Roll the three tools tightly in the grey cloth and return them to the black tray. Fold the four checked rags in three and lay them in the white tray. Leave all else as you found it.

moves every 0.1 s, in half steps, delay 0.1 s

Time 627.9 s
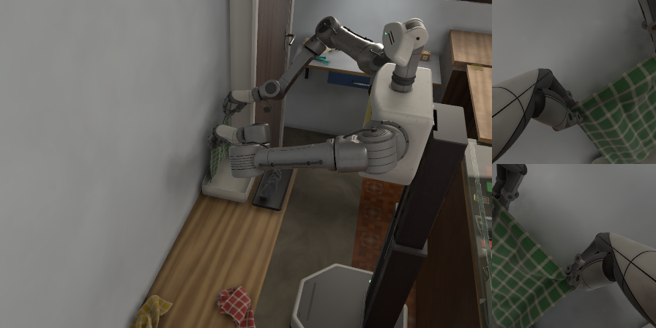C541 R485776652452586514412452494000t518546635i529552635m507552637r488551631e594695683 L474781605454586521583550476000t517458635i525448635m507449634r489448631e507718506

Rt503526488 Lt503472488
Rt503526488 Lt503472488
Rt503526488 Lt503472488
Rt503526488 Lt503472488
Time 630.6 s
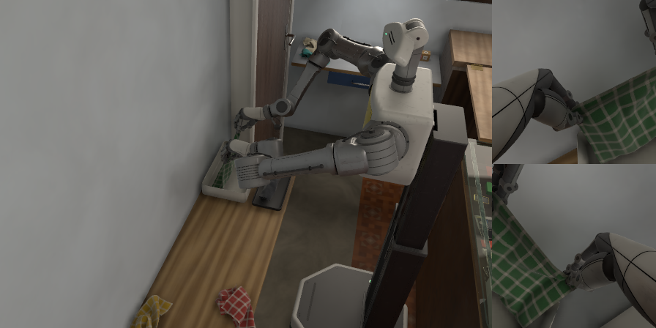C541 R498796648452586514413452497000t518546635i529552635m507552637r488551631e597708683 L487797601454586521583550476000t517458635i525448635m507449634r489448631e512730506

R515510496t503526488 L515510494t503472488
Rt503526488 Lt503472488
R501498498t503526488 Lt503472488
Rt503526488 Lt503472488
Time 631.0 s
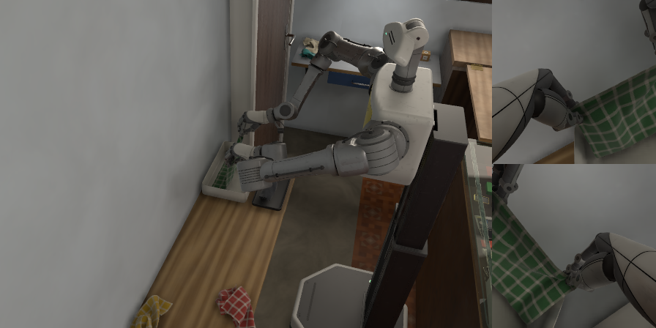C541 R501799648452586514413452497000t518546635i529552635m507552637r488551631e599710683 L491800600454586521583550476000t517458635i525448635m507449634r489448631e513733506

Rt503526488 Lt503472488
Rt503526488 Lt503472488
Rt503526488 Lt503472488
Rt503526488 Lt503472488
Rt503526488 Lt503472488
R501500498t503526488 L499500498t503472488
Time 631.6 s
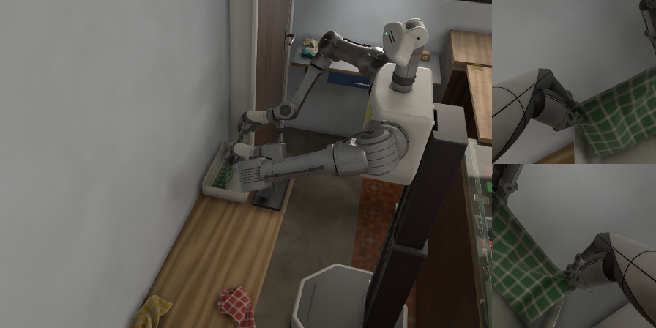C541 R501799647452586514413452497000t518546635i529552635m507552637r488551631e599710683 L491800600454586521583550475000t517458635i525448635m507449634r489448631e513733506

R497506497499500498500t503526488 L495506497499500498500t503472488
R491512496499500496500t503526488 L491512496499500496500t503472488
R487516497499500496500t503526488 L486518495499500496500t503472488
R482520496499500496500t503526488 L482522496499500496500t503472488
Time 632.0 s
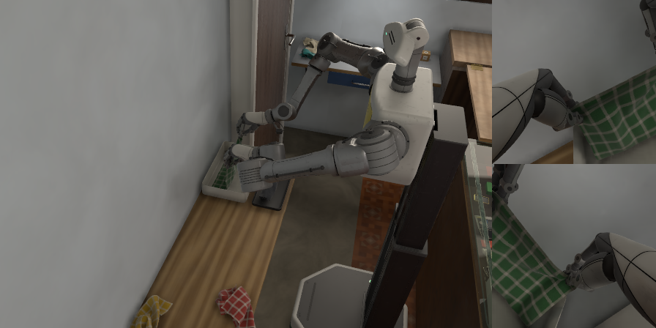C541 R500801647453587514412453498000t518546635i529552635m507552637r488551631e598711682 L489802600456587520584548475000t517458635i525448635m507449634r489448631e513733506

R479524497t503526488e475518484 L477524500t503472488e504504507
R473526501t503526488e473524482 L471526501t503472488e505506511
R468530502501500504500t503526488e474532478 L466530503501500502500t503472488e509512512
R466532503t503526488 L463532501503500503500t503472488e514516513
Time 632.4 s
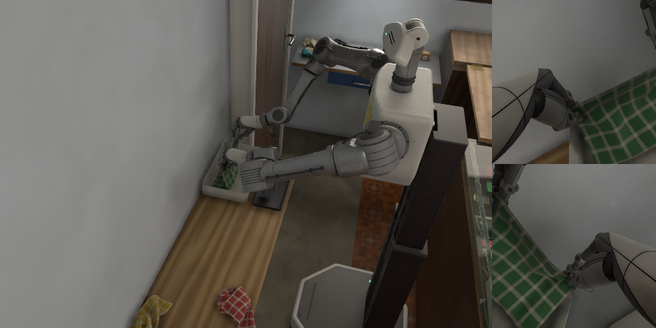C541 R494807648454588513411454498000t518546635i529552635m507552637r488551631e593715680 L483809600457588519585547475000t517458635i525448635m507449635r489448631e514734507

R469530502503500503500t503526488 L468530502503500505500t503472488
R475530500503500505500t503526488 L473530501502500506500t503472488
R485532498503500510500t503526488 L481532499503502510500t503472488
R493532496504500514500t503526488 L487532497503502512500t503472488
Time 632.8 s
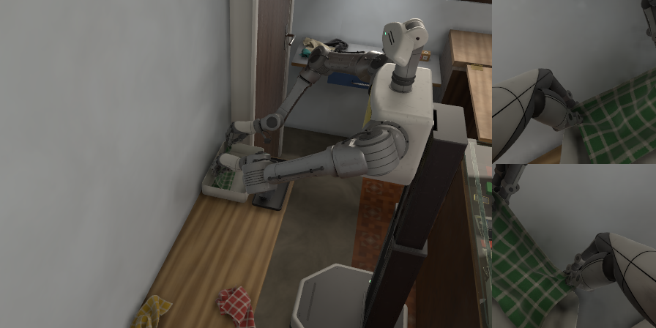C541 R487815649451586515413451497000t518546635i529552635m507552637r488551631e589723675 L476816602453586520583551475000t517458635i525448635m507449634r489448631e517738509

R495526497504500514500t503526488 L493528498506500513500t503472488
R497520497505500511500t503526488 L497520497505500511500t503472488
R499510496502500508500t503527488 L499508496502500508500t503472488
Rt503527488 Lt503472488
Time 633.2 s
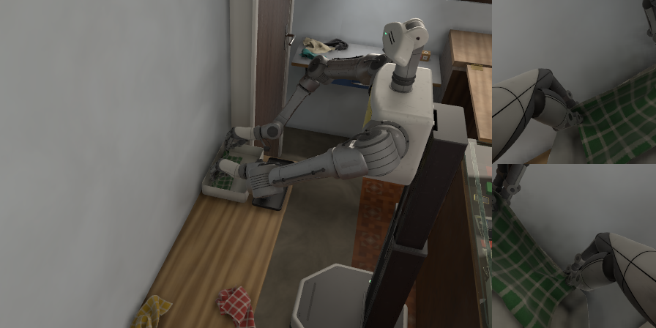C541 R486821649444581517417444496000t518546635i529552635m507552637r488551631e588731671 L473822601446581523578558477000t517458635i525448635m507449634r489448631e523745511

Rt503527488 L501498498t503471488
Rt503527488 Lt503471488
Rt503527488 L501498498t503472488
Rt503527488 Lt503472488
Rt503527488 Lt503471488
R501496496t503527488 Lt503471488
Rt503527488 Lt503472488
Rt503527488 Lt503472488
Rt503527488 Lt503471488
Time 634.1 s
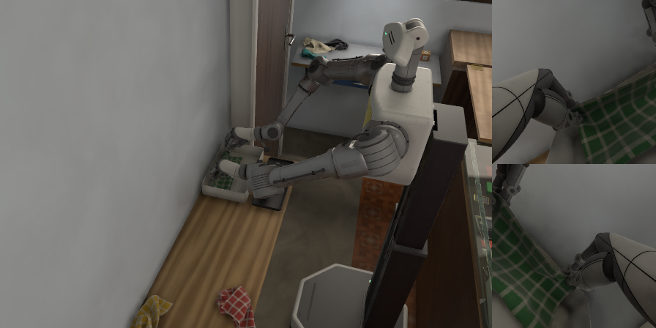C541 R486821649443581516418443496000t518546635i529552635m507552637r488551631e588732670 L473822602446581523578559477000t517458635i525448635m507449634r489448631e523746512

Rt503527488 Lt503471488
R503500497t503527488 L501502498t503471488
R505510497499504504500t503527488 L505510495501500504500t503472488
R509520496498506507500t503527488 L509518494503500505500t503472488
R511526495498508509500t503527488e497532480 L511522495504500507500t503471488e523520515
R513524494498508509500t503527488 L513522494502500508500t503471488e524520514
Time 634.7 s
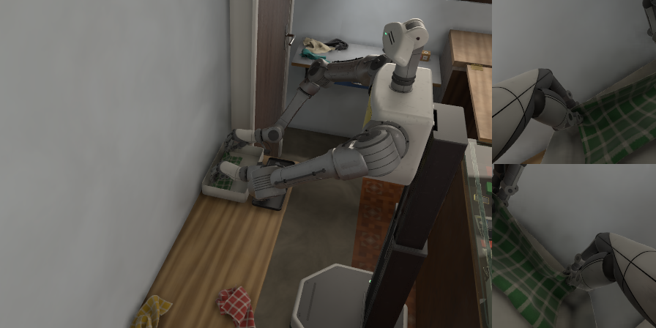C541 R486823648442579517419441498000t518546635i529552635m507552636r488551631e589735669 L474824601444580524576560477000t517458635i525448635m507449634r489448631e525748512

R516522492496508507500t503527488 L517518493502500506500t503471488e525524508
R521520492496508507500t503527488 L521516492502500506500t503471488e525526502
R523516492498508507500t503527488 L520514491t503471488e524526498
R525512491497506505500t503527488 L520510491501500504500t503471488e522522496
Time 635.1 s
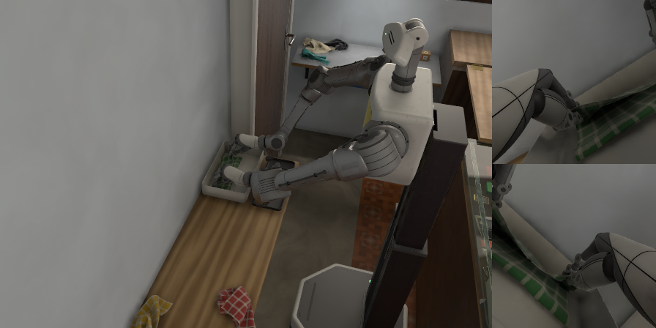C541 R489828647438576518423436505000t518546635i529552635m507552636r488551631e590741665 L477829600440576525573564478000t517458635i525448635m507449634r489448631e530753514

R523510492495506505500t503527488 L519508493t503471488e516516500
R521508492495506505500t503527488 L519506493501500502500t503471488e511512501
R519506493497506503500t503527488 L519504493501500502500t503471488e508508500
R517504493497506503500t503527488 L517502493t503471488e506506500
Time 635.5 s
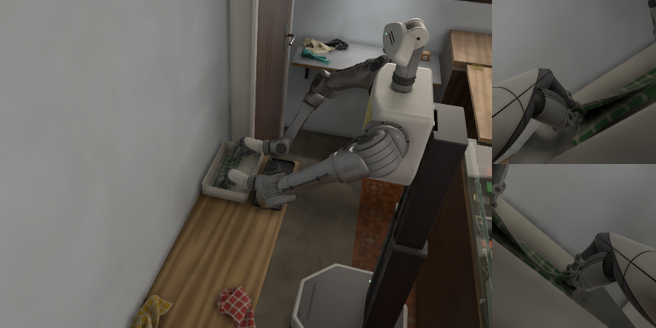C541 R495831646436574519426433511000t518546635i529552635m507552636r488551631e594746664 L481831599439575525572566478000t517458635i524448635m507449634r489448631e533756512

R515502494t503527488 L513502494502500501500t503471488
R509500494t503527488 L509500494t503471488
R505498497500502500500t503527488 Lt503471488
Rt503527488 L501498498t503471488
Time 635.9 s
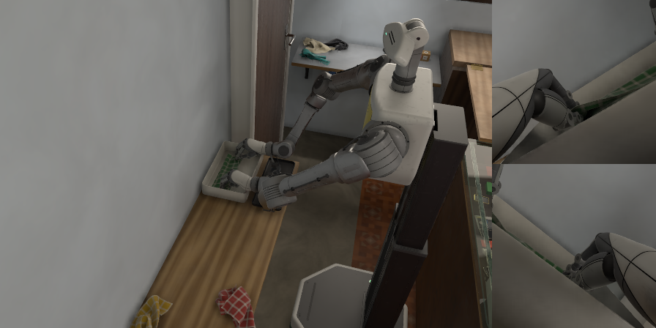C541 R497832645435574519427433514000t518546635i529552635m507552636r488551631e595747664 L483832598438574526571567479000t517458635i524448635m507449634r489448631e534757512

R501498498t503527488 Lt503471488
Rt503527488 Lt503471488
Rt503527488 Lt503471488
Rt503527488 Lt503471488
R501496498499500498500t503526488 L501498498499500498500t503472488
R503496497494500487500t502517492i494492496m499498497r500505501 L503498497496500486500t502480492i498507497m499500499r500495501
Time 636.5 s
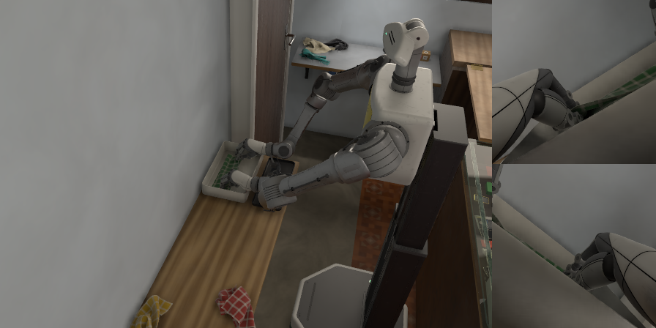C541 R497832645436574520427433514000t518546635i529552635m507552636r488551631e595747664 L484832598438574526571567479000t517458635i524448635m507449634r489448631e534757512

R503496497489502474500t499497498i497508501m500514501r500516501 L505496497491500473500t499499497i501489502m500486501r500484501
R503492497487504468500t497480500i498521500m501521499r500519501 L503492495489500468500t498515499i501479501m500477501r500479501
R503488497489504466500t496477500i499521500m500522500r500520500 L501488498491500465500t497520500i500479501m500481501r500486500e461466485
R503488497489504466500i499517499r500512499e481454522 L501488498491500465500i499484499m500486500r500490499e464464489
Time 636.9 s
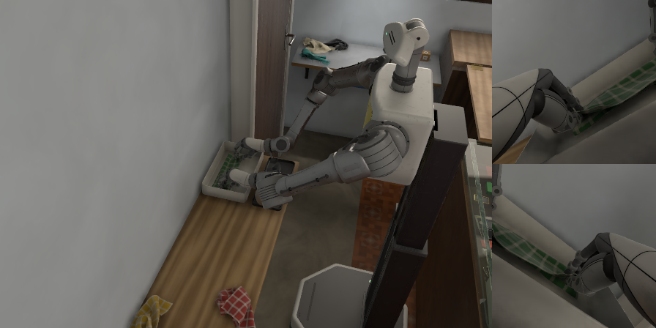C541 R498832645449585515418447520005t517541633i526561636m507564636r488566632e595742667 L485832598451585521581553476006t517460633i525438636m507436635r488434632e528753508

R503490495487504466500t499493500i499507500e471452516 L501490498491500465500t499506500i499494499m500494500r500494499e469466494
R501490498488504464500t500499500i499501500 L501492498490500463500
R501490498491504465500 L504490499491500465500
R503492497493502475500 L503490497493500475500
